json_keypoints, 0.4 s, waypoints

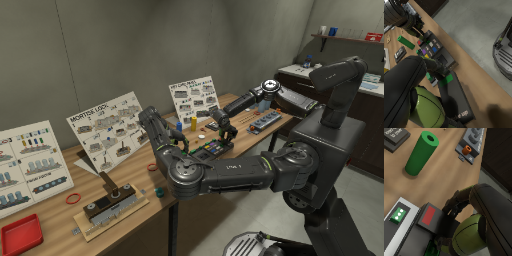R 477 -105 52, 0 -1 -100, -2 -100 1, 36, tips 15 23 124, 23 74 125, 6 74 125, -10 43 56, -22 41 51. L 462 299 163, -1 0 -100, 18 98 0, 84, tips 15 2 125, 24 -97 126, 6 -97 125, -10 -43 56, -22 -42 51. Base. Camera -62 779 703, 59 -64 -50, -71 -70 7
{"right": {"points": [477.5, -104.0, 171.8, 477.9, -77.4, 51.5, 477.0, -133.1, 52.1], "thumb": [15.0, 22.9, 124.2], "index": [23.2, 73.6, 125.3], "middle": [6.3, 73.8, 124.8], "ring": [-9.9, 43.1, 55.9], "little": [-21.6, 41.4, 51.2]}, "left": {"points": [462.7, 298.7, 283.1, 471.0, 350.0, 163.1, 452.7, 247.7, 163.2], "thumb": [14.5, 2.3, 124.7], "index": [24.0, -96.6, 125.8], "middle": [6.1, -96.7, 125.2], "ring": [-10.3, -43.2, 55.8], "little": [-22.4, -42.2, 51.1]}, "base": [0.0, 0.0, 0.000]}

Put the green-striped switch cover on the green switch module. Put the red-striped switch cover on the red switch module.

{"right": {"points": [473.6, -104.3, 161.3, 476.7, -85.0, 41.2, 476.0, -125.7, 41.5], "thumb": [16.6, 41.9, 119.2], "index": [22.4, 64.5, 123.6], "middle": [5.8, 64.4, 122.3], "ring": [-10.2, 42.5, 56.0], "little": [-21.0, 40.9, 51.8]}, "left": {"points": [462.3, 298.8, 283.4, 469.3, 342.7, 163.4, 453.5, 255.1, 163.4], "thumb": [15.5, -20.3, 125.6], "index": [22.8, -85.4, 126.5], "middle": [5.3, -84.8, 125.1], "ring": [-10.7, -42.7, 55.6], "little": [-22.0, -42.2, 51.1]}, "base": [0.2, 0.0, 0.000]}
